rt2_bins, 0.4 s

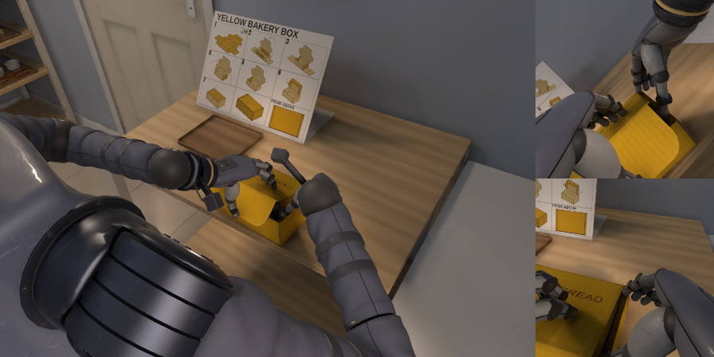R 528 -89 866, 5 54 -84, 99 -11 -1, 84, tips 20 -3 125, 22 96 125, 4 96 125, -12 97 122, -28 97 106. L 466 -11 889, 28 -8 -96, -91 31 -29, 84, tips 15 3 125, 22 -96 126, 4 -96 125, -12 -96 122, -28 -96 106. Base. Camera -24 -417 1500, 60 45 -66, 56 -82 -5

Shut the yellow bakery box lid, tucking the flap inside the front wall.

0 128 128 128 128 128 128 34 124 129 127 128 128 128 128 128 128 128 128 128 128 128 128 129 131 132 130 138 131 42 128 126 128 128 129 129 128 128 128 128 132 128 128 132 130 128 128 128
